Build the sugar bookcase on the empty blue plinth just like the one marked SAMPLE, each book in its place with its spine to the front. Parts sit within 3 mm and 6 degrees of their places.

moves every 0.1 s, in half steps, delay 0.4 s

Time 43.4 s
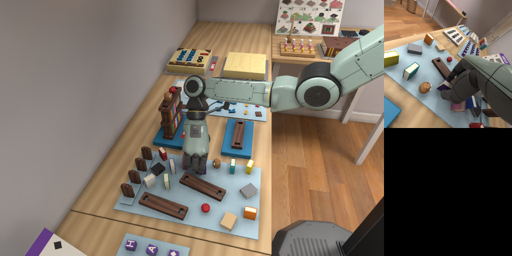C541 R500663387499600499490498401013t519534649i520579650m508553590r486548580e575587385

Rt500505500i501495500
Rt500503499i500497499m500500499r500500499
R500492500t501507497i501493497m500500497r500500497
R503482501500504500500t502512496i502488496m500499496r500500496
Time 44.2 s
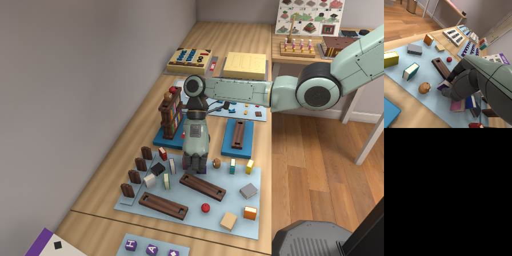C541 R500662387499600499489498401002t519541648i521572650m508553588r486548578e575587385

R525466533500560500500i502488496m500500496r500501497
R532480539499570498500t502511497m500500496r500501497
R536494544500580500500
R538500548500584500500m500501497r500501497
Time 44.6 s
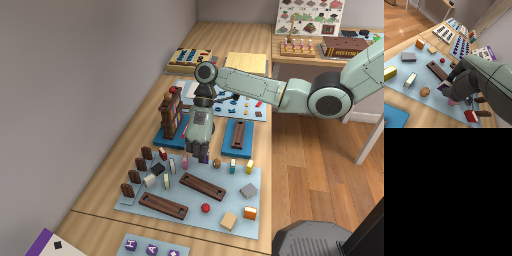C541 R503651391499600499467499406001t519542648i521572650m508553583r486549573e584593384

R537500548500586500500
R537500548500586500500
R537502546502584499500t502512497m500500499r500502499
R534502545502580499500
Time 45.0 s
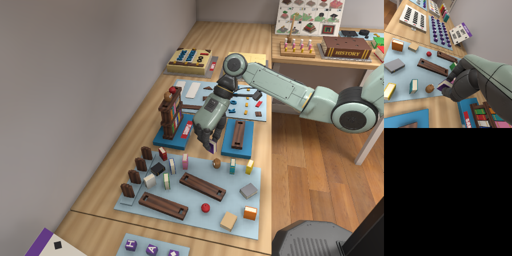C541 R510648400499600499422499438002t519541648i522571650m508553578r486550570e602602379

R533500543503576501500
R533500541504574500500
R530502540504570499500
R528502539502568499500
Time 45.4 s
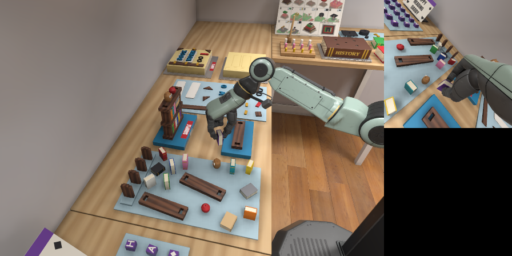C541 R519648410499600499400499497002t519541648i522571650m508554576r486552568e618608370

R529502538502570499500
R529502538502570499500
R530500540502572499500
R531500542501574497500
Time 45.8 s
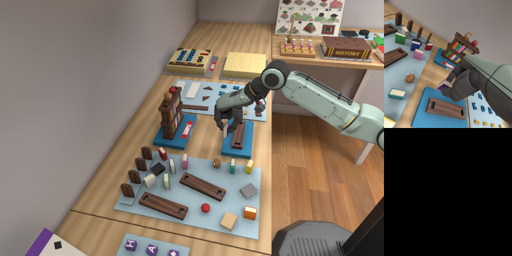C541 R525648419499600500413499550002t519541648i522571650m508554576r486552567e626609364

R532500544501576497500
R532500545501580497500
R532504544501576497500
R527510537501566497500
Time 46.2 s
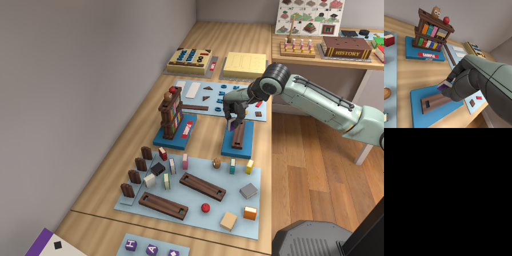C541 R532648427498600501452499587002t519541648i522571650m508554576r486552567e627609363

R520516524501548497500
R511518513501524497500
R504514505501508497500
R501508502
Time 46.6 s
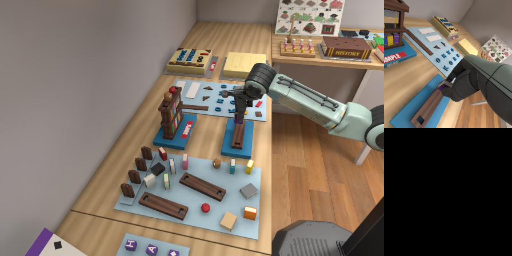C541 R539648437499600501507499600002t519541648i522571650m508554576r486552567e619608367

hold
hold
hold
R500500500499504498500
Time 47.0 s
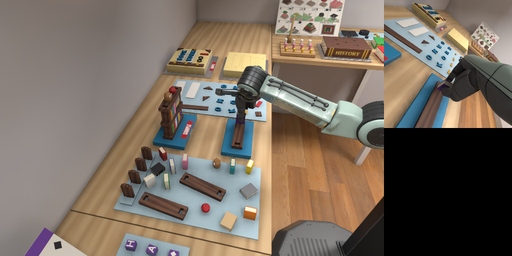C541 R542652439500600502524498597002t519541648i522571650m508554576r486552567e615607369

R500504500501508497500
R500508500501508497500
R500510500501506497500
R500510500500504500500
R500512500
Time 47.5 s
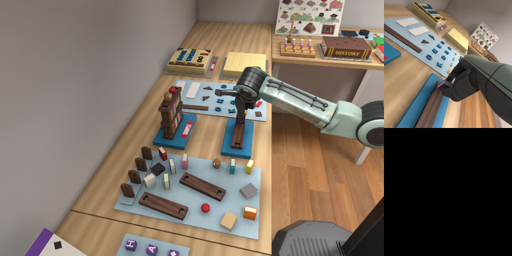C541 R542652439501600501525498597002t519541648i522571650m508554576r486552567e614607370

R502510499
R500506500t503512496
hold
hold
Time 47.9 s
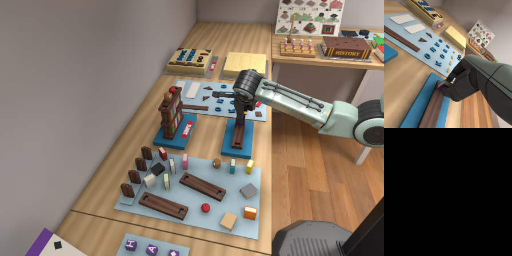C541 R541654439502600502529497596002t519541648i522571650m508554576r486552567e612607370

hold
Rt501506498i501494498
R502502499t499500500i500499500
Rt500499500i500501500
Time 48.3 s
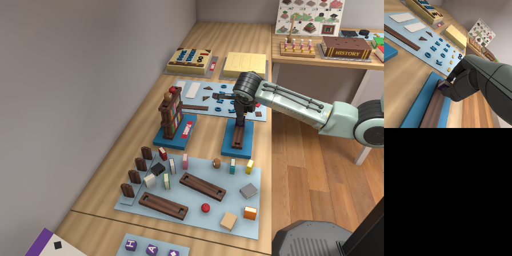C541 R542656439502600502529497596002t520541648i522571650m508554576r486552567e612607370

hold
Rt501500500i500501500
Rt501499500i500501500
Rt500495500i499505500m500500501r500500501
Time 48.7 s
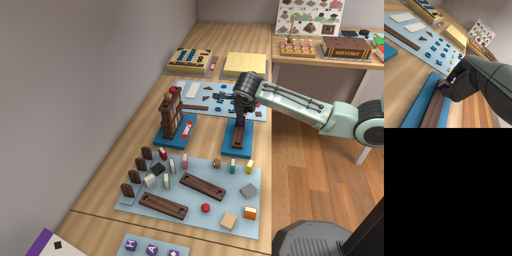C541 R542656439502600502529497596004t520540648i522572650m508554576r486552567e613607370

R498498501t500490500i499509500m500500502r500498505
R498492501t499489500i498511500m500499508r500499506
R500482500t500490500i499509500m500499506r500499506
R502462499t500494500m500499505r500499506
R500446496m500500503r500498505
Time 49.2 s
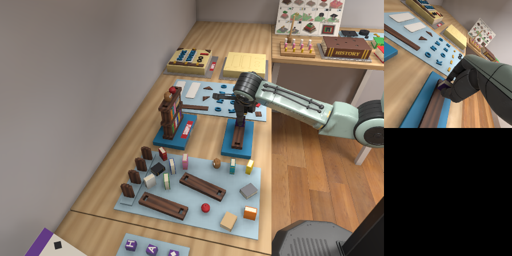C541 R542656439502600502529497596007t520538648i521575650m508554576r486552568e613607370

R500450478501502504500m500500506r500498504
R502464454504506509500
R504482419506508515500
R506496393505510519500
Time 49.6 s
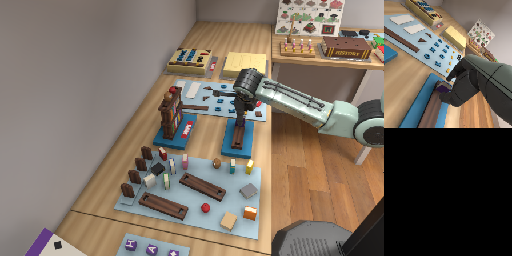C541 R542651439502600502529497596025t520525648i520587650m508552583r486550576e612607370

R507502379506512521500
R507506378508514521500
R506518380508514521500
R506530386506512521500
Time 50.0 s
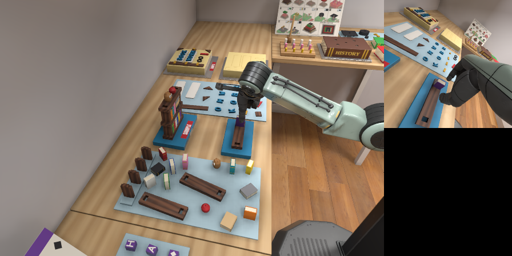C541 R542643430495600505533497594026t520524648i520588650m508552589r486548579e616608366

R504542404505508518500
R504552428502506512500
R503546456500504506500
R500530483499502503500
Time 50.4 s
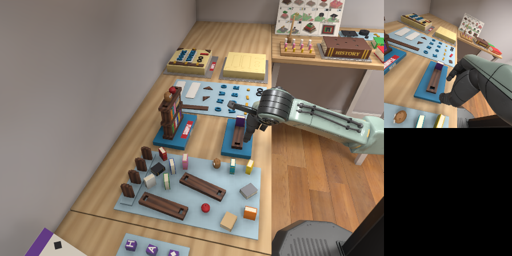C541 R542644403480597513543497590026t520524648i520588650m508552589r486548580e628609360

R499514496
hold
hold
R502508499
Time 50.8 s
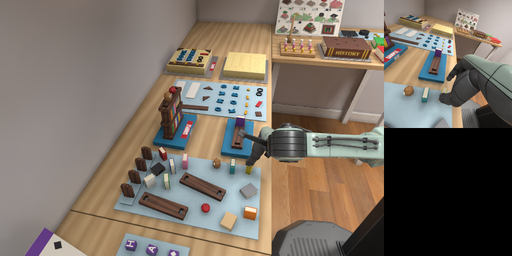C541 R543654387471594518548498588026t520524648i520588650m508552589r486548580e633610359

R502518499
R502528499
R500532500
R500528500
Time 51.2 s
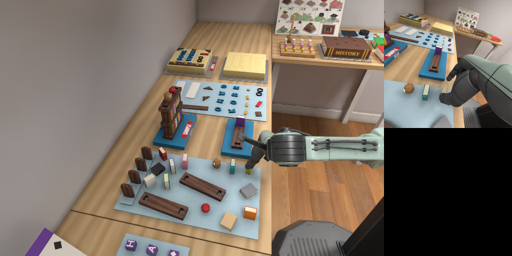C541 R543655387471594518548498588026t520524648i520588650m508552589r486548580e633610359

R500520500
R500510500
hold
hold
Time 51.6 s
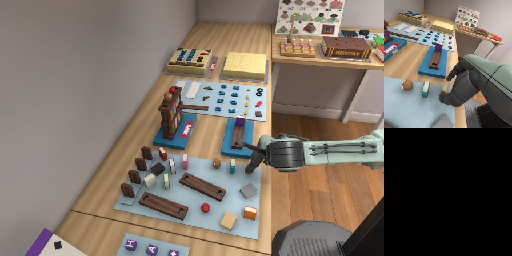C541 R543661387471594518548498588026t520524648i520588650m508552589r486548580e634610359

Rt500503500i500496500
R500502500t500505500i500495500
Ri500495500
Rt500504500i501494500
Rt500503500i501494500
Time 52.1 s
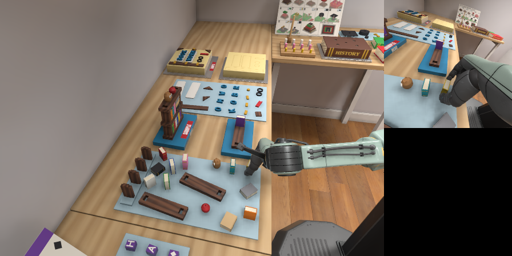C541 R543664387471594518548498588026t520524648i520588650m508552589r486548580e634610359

Rt499503500i500494500
R500492500t500502500i500496499
R501482502500498500500t501508498i501493497m500500497r500501497
R500460506498494501500t502513497i502489496m500500496r500500496
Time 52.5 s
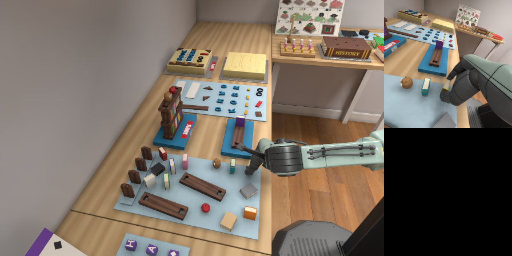C541 R543664387471594518548498588018t520529648i520582650m508552589r486548580e634610359

R499444513494486502500t501513497
R495452532494468500500i502488497m500500496r500500497
R493466550493450498500m500500496r500500497
R492480557495446498500m500500496r500500497
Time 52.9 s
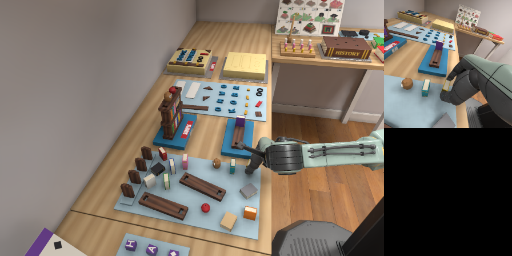C541 R543662387471594517547498588017t519530649i520579650m508552588r486548579e634610359

R488492554497450497500m500500496r500501497
R485498551499454496500m500500496r500501497
R484500549501454497500
R490500547506454498500m500501497r500501497
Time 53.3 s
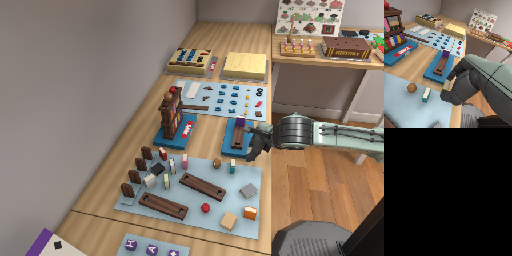C541 R542652393469595505526503597016t520531648i521579650m508553583r486549574e641609359

R496500546507456497500
R497500544510456498500
R500500540509456501500t502512497r500502499
R507502536503458503500
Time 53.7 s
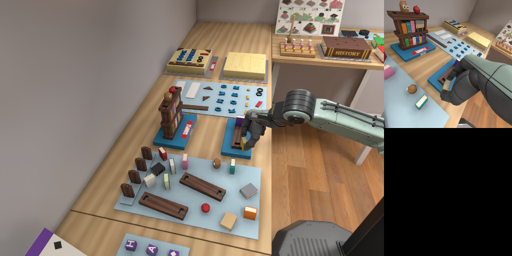C541 R539651404472596492489505599016t520531648i521579650m508553578r486549570e645609356

R510502532502460506500
R510500532503462507500
R508500533500460506500
R503500537497458503500
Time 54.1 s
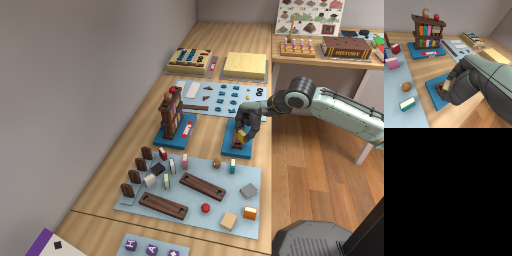C541 R539651413478597489456500590016t520531648i521579650m508554576r486551568e644609354

R499502541496458501500
R497502542494456502500
R497500544494452502500
R497500548494448500500
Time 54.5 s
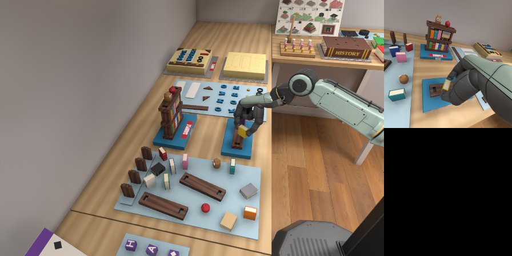C541 R541651420478596482431497572016t520531648i521579650m508554576r486552567e640609354

R496504540496458500500
R498510522498478501500
R500510506500492500500
hold
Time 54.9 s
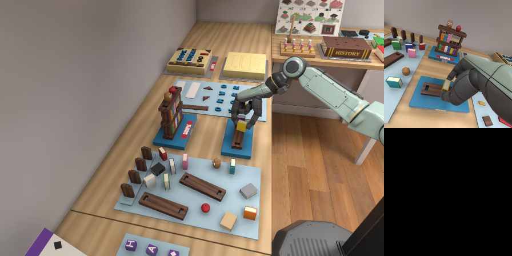C541 R541651429484595472410498544016t520531648i521579650m508554576r486552567e629609367

hold
hold
R498502501
R499504503499500498500
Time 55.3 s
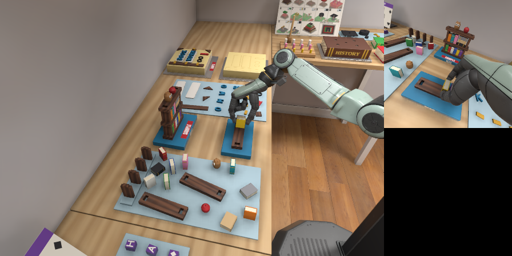C541 R540653435490594467403498525016t520531648i521579650m508554576r486552567e623607378

R500504504501502497500
R500506506501502497500
R500510504500502496500
R500512504
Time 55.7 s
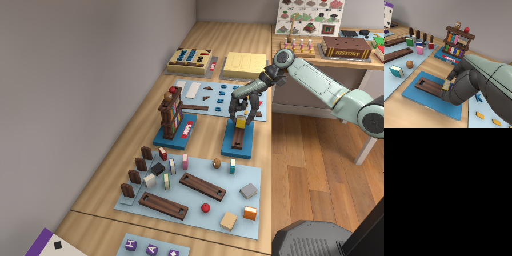C541 R540653435490594467403498525016t520531648i521579650m508554576r486552567e623607378

R499510503i501489498
R500508500
R500506500
hold
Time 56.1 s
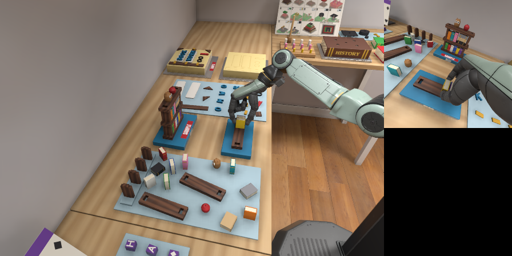C541 R541655436492594468403501526016t520531648i521579650m508554576r486552567e622607379

hold
R500502500t501509498i501491498
R500504500t500503499i500497499
Rt500499500i500501500
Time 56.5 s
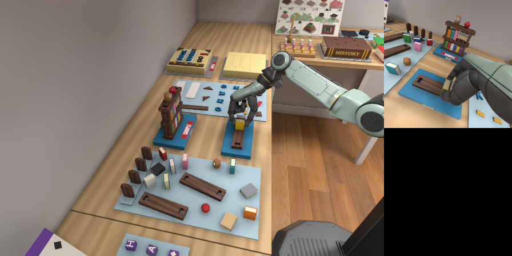C541 R540656436492594468404501526016t520531648i521579650m508554576r486552567e622607379

hold
Ri500501500
Rt500499500i500501500
Rt500497500i500503500
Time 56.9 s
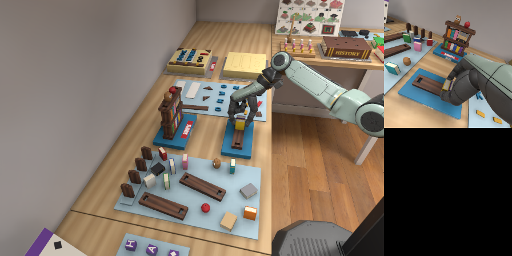C541 R540657436492594468404501526017t520530648i520579650m508554576r486552567e622607379

R500498500t500493500i499508500m500499504r500498503
R500490500m500499508r500497507
R500480500t499497501m500498509r500497508
R500466500m499500507r500499507
R497454499500498500500m499500505r500500505
R488464492504490499500r500500503
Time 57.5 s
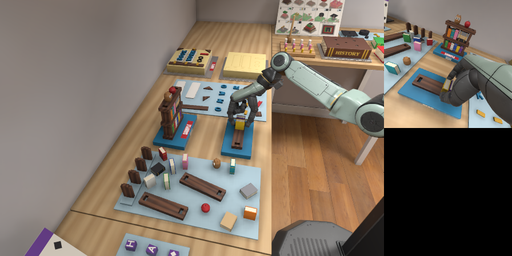C541 R540657436493594468404501526023t520526648i520585650m508553577r486551568e622607379

R476482481505480496500m500501502
R450494465512458493500
R428498451519438493500r500500501
R414498438523426493500m500500501
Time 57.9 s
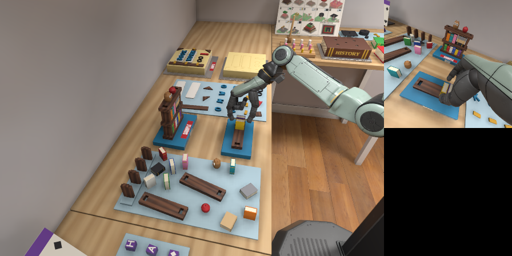C541 R540650436493595468403501526028t519523649i519589650m508552587r487549578e621607379

R410498434526422496500
R412498431528420500500
R415498430527420505500
R418498431525422510500
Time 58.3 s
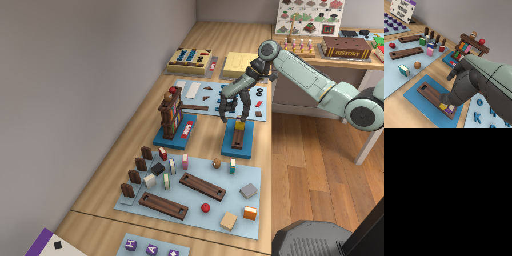C541 R531648429505597477400504496029t519523649i520590650m508553589r487549579e613604384

R420498432523422515500
R421500434522422517500
R422500436519424521500
R423500437516424524500
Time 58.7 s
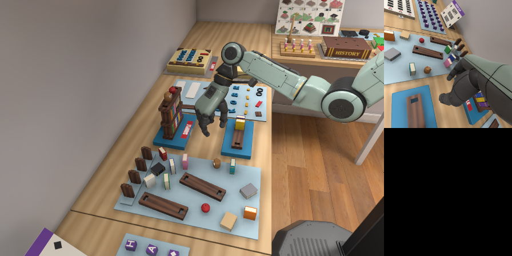C541 R511648415512599505421513441029t519523649i520590650m508552589r487549580e596598386

R427502442512426525500
R438508451509438522500
R452514463505452518500
R473516480500472511500
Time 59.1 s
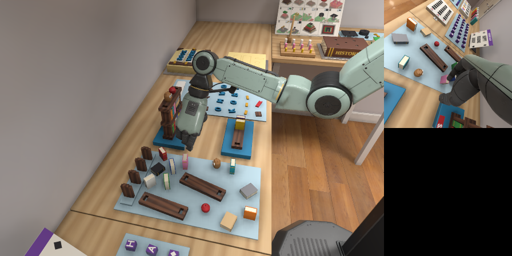C541 R493648401491597523465519408029t519523649i520590650m508552589r487549580e582592383

R489516494500488504500
R497510499
hold
hold
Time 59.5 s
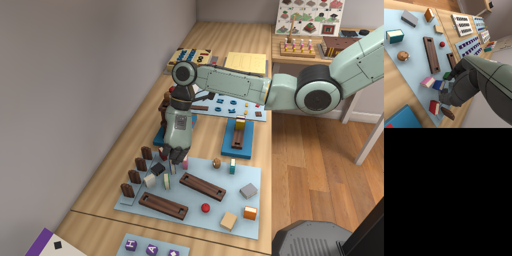C541 R478649390465592520508524403029t519523649i520590650m508552589r487549580e571585380

R502512499499500503500
R502526499
R502538499
R500544500
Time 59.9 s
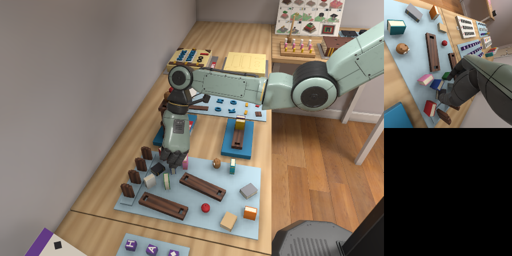C541 R476651389463591518513524404029t519523649i520590650m508552589r487549580e570584381

R500540500
R502528499
R500514500
hold
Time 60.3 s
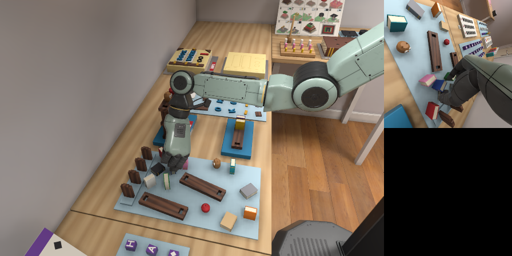C541 R476657389462591517513524404029t519523649i520590650m508552589r487549580e570584381

hold
hold
R500502500t500504500i500498500
Rt500507500i500494500
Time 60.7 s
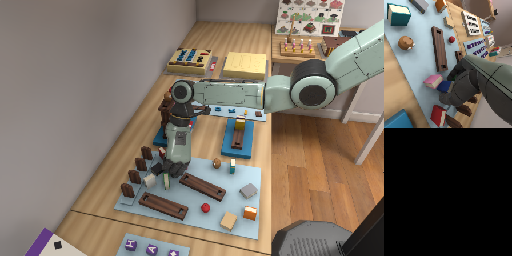C541 R476663389462591517513524404029t519523649i520590650m508552589r487549580e569583381

hold
R500500500t500506500i500494500
Rt500506500i501494500
Rt500502500i501494500
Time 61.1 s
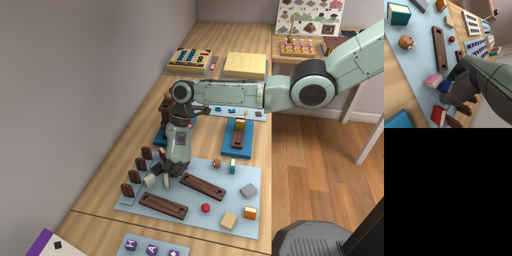C541 R476663389462591518513524404026t519525649i520589650m508552589r487549580e569583381

Rt500505499i500495499r500500499
Rt501510497i501491497m500500497r500500497
R500494500t501515496i501487496m500500496r500500496
R501482502i502487497r500500496
R503456503500502500500i502486497m500500496r500500497
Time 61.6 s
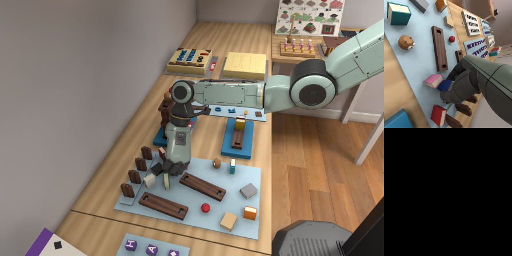C541 R476663389462591517513524404017t519531650i520583651m508552589r487549580e569583381

R508436503500506500500t501512497m500500496r500500497
R521438511500518500500m500500496r500500497
R532446518500532500500m500500496r500501497
R541454523500540500500m500500496r500501497
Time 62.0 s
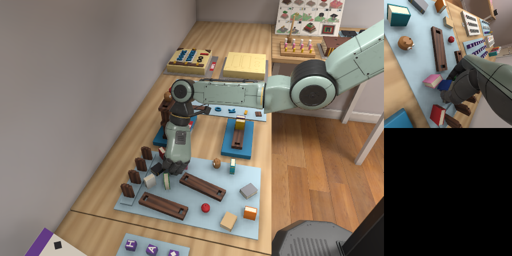C541 R476662389462591518513524404015t519533649i520582650m508552586r487549576e569583381

R551468532500550500500
R562484538499562498500m500501497r500501497
R573492545499572498500
R579498551500580500500
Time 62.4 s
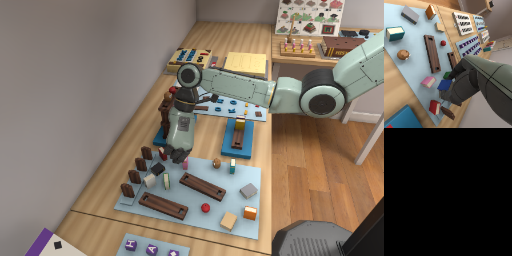C541 R480649392464591523499524403015t519533649i520582650m508552581r487549572e577590379

R583500554502584499500m500501499r500501499
R586500557502584499500
R584502558502586499500
R585502560502586499500
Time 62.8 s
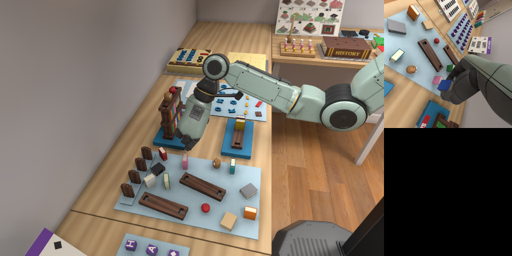C541 R494644400478591536457524413016t519533649i520582650m508553577r486550568e593599376

R585504560502586499500
R586508562502586499500
R575520555501574497500
R559536544501560497500
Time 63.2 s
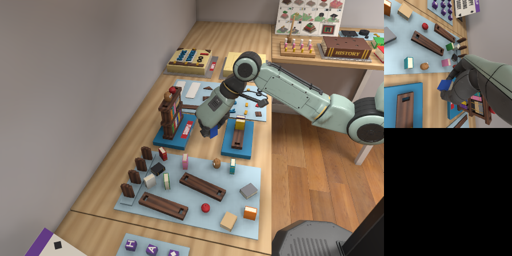C541 R514644413504591541413524456016t519533649i520582650m508554576r486551567e610606371

R539540528502540499500
R518532514502518499500
R506518504
hold
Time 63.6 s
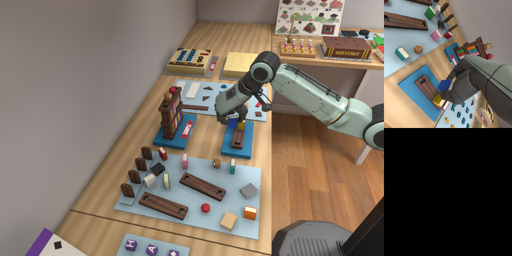C541 R533646425527591531404524515016t519533649i520582650m508554576r486551567e619608368

R500502500
hold
hold
R501502502501500502500
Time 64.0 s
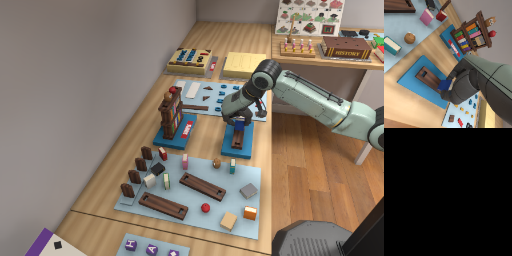C541 R538652429533591526408524532016t519533649i520582650m508554576r486551567e621608367

R503504503501500504500
R504506505502500506500
R504510505502498506500
R503512503
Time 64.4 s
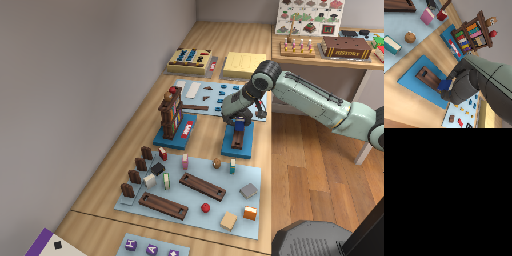C541 R538653429533591526408524532016t519533649i520582650m508554576r486551567e622608367

R500512500
R500508500
R500506500
hold
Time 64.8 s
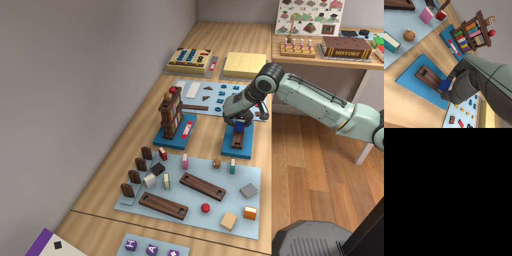C541 R539655430529592527407520532016t519533649i520582650m508554576r486551567e624609366

hold
R500502500t501509498i501490498
Rt500503499i500497499
Rt500499500i500501500
